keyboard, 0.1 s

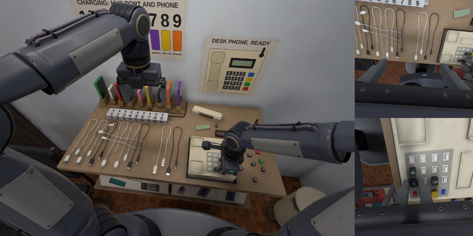R 179 599 262, 0 100 0, 12 0 99, 20. L -103 344 382, 0 100 0, 99 0 -12, 110. Base. Camera 1511, 0 75 66, 100 0 0

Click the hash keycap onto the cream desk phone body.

R> r1 z8
